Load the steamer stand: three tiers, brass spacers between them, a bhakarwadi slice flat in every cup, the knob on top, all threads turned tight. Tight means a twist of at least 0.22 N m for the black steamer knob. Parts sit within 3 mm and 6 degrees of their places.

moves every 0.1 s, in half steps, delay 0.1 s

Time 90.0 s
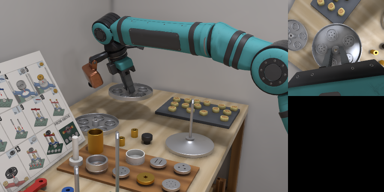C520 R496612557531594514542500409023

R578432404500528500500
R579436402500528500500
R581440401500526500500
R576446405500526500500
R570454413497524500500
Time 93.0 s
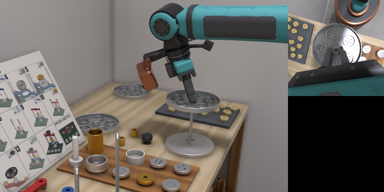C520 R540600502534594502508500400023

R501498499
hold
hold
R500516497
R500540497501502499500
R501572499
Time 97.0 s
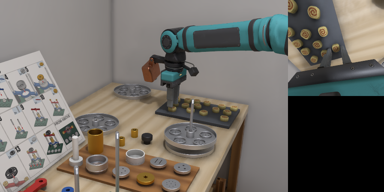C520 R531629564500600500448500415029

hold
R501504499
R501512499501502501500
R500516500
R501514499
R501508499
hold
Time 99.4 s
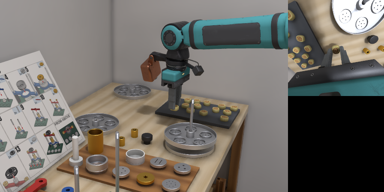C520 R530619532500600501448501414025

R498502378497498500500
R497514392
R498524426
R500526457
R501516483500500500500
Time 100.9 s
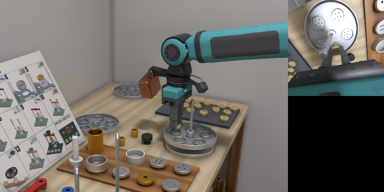C520 R529623508500600500449500414025

R501518499
R502514496
R502510496
R503502497501500501504
hold
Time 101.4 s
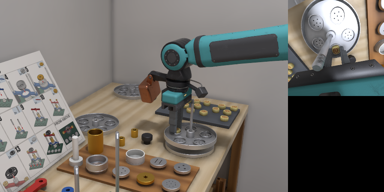C520 R529627507500600500449500414025

hold
hold
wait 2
R501478499
R504460504
R515452535
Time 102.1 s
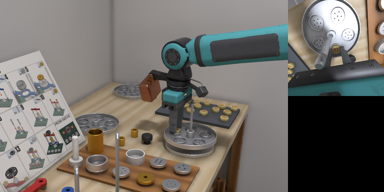C520 R529625508500600501449500414029

R527462572499498501500
R537482604
R542498616
R543508620
R543514620501498499500
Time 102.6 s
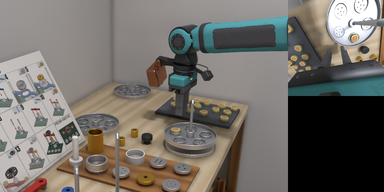C520 R536620527499600499450499413029

R543516620
R542520616
R539522607
R536526594501498499500
R526524568
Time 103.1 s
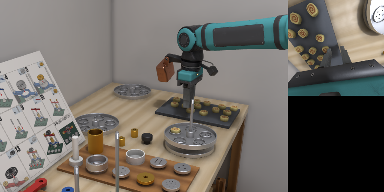C520 R545625553499600499451499413029

R518522541
R508512517
hold
hold
hold
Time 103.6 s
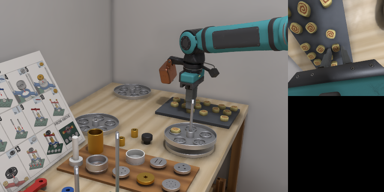C520 R547629561500600500452500412029

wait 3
R501504499
R501512499
R501518499
R503514497
R503508497
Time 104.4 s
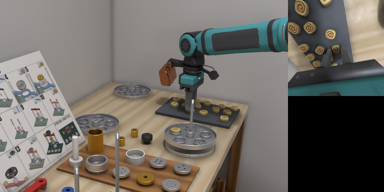C520 R547632561500600500452500413029

hold
hold
R500496497500500500496
hold
hold
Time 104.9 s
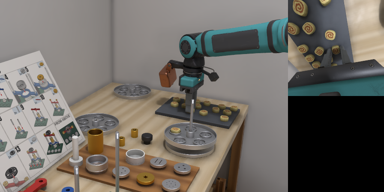C520 R547632561500600500452500413025

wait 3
R501474499
R500450492500504500500
R497432457501516501500
R493432417501532501500
R489444383500544500500
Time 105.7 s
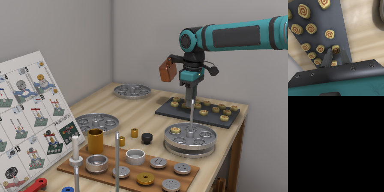C520 R547625559500600500449500414025

R487462369500552500500
R486480365500554500500
R485490363500554500500
R486504370500552500500
R488516385499548501500
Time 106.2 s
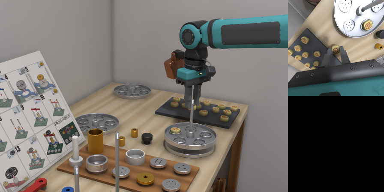C520 R544617531500600501420500441025

R493528417499534501500
R496528453499518501500
R500522482
hold
R503500497500500500500
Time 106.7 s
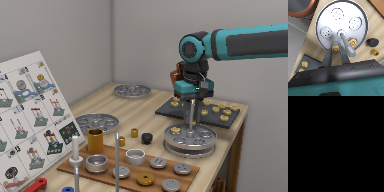C520 R542623514500600500408500461025

hold
hold
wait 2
R500504497
R500512497
R500518497
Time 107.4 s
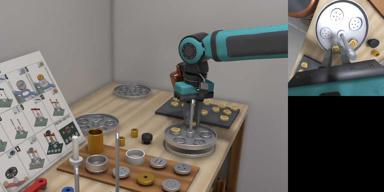C520 R542623514500600500408500461025

R501516499
hold
R503502497500500500504
hold
hold
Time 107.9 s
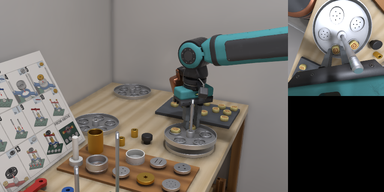C520 R542627514500600500408500461029

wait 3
R501476499
R505458503
R530452530
R556464563
R577482586
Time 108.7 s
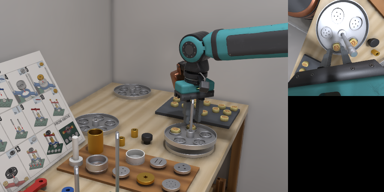C520 R543622515500600500408500461029

R585496595
R587508597
R587514597500498500500
R587518597
R585520595
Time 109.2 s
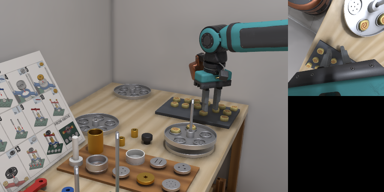C520 R561621536499600499408499461029

R581522591
R572524580
R554526557
R534522534
R516514515
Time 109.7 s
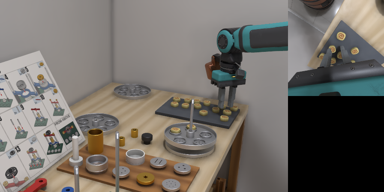C520 R578626556499600499408499461029

hold
hold
hold
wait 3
R501504499
R501512499501498499500
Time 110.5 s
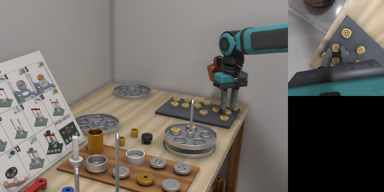C520 R580629558500600500408500461029

R501516499
R502514496
R502508496
hold
R501498499
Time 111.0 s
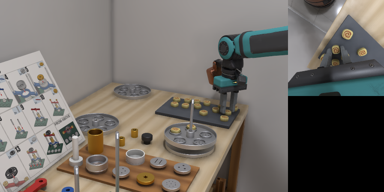C520 R580632558501600500408501460029

R501498499501500501496
hold
hold
hold
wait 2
R501474499
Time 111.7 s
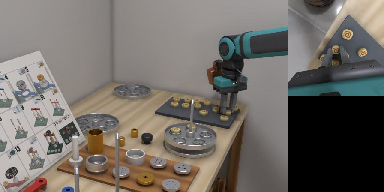C520 R580632558500600501408500460025

R498452491500504500500
R484436461500524500500
R465440424500548500500
R449454395500566500500
R441470383499576501500
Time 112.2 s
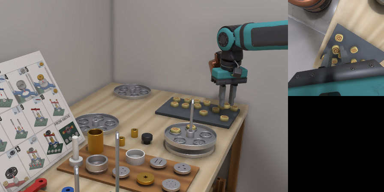C520 R576622550500600501402500478025

R440486379499578501500
R440494379499580501500
R439498378500580500500
R439502378499580501500
R441506383499576501500
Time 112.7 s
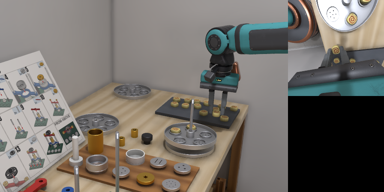C520 R560620520500600501411500545025

R446512395499568501500
R460516423499550501500
R476518449499532501500
R490512477
hold
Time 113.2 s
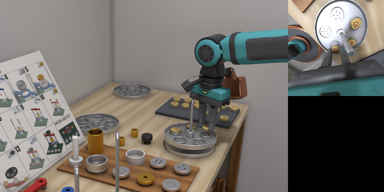C520 R552623504500600501433499574025

R500500497
hold
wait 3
R501498499500502500500
hold
R503506500
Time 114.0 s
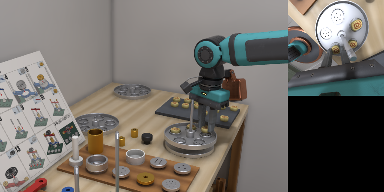C520 R552623503500600500433500575025

R504512499
R504516499
R501514499
R501508499
R501504499500500500504
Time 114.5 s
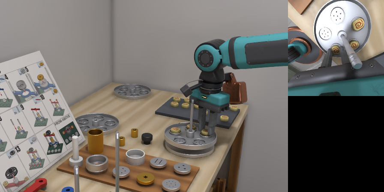C520 R552626503500600500434500575025

hold
hold
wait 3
R501474499
R504454507500496500500
R517450543500484500500
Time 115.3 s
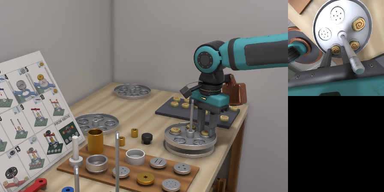C520 R552625504500600500434500575029

R529466587500470500500
R539486618500458500500
R542500628500454500500
R545508629500454500500
R545512629501454499500
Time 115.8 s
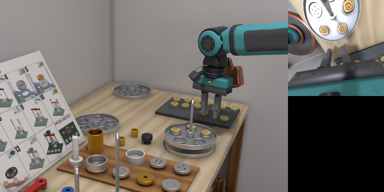C520 R558620522500600499418500558029

R544516627503454500500
R542518628503454500500
R541524621503456500500
R538526608501462499500
R528526579501472499500
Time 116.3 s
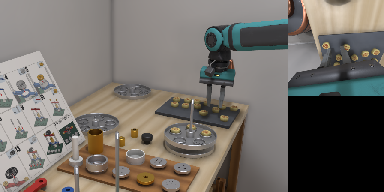C520 R568625554500600499402500522029

R517522549503482500500
R509512522501490501500
hold
hold
R501498499
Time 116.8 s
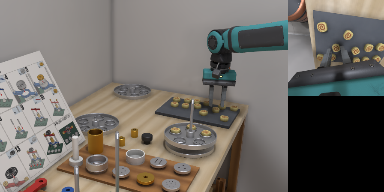C520 R571628563500600499401500510029

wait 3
R501506499
R501514499501500499500
R501518499
R502514496500498500500
hold
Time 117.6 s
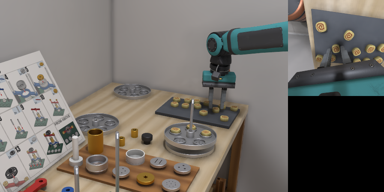C520 R571631564500600500401500510029

R503502497
R501498499
R501498499500500500495
hold
hold
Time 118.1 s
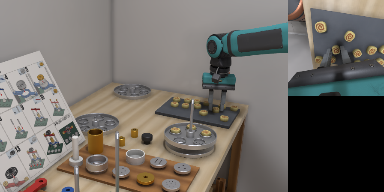C520 R571632563500600500400500510026

hold
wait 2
R496476493501496501500
R487456485501488501500
R461440462501468501500
R434440438500448500500
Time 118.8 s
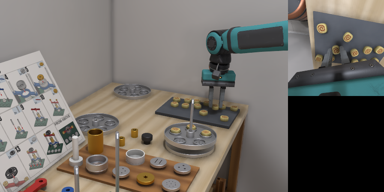C520 R569628562500600500400500505024

R414452419500434500500
R406468410500426500500
R403484407500422500500
R400492407499422501500
R403496404499420501500
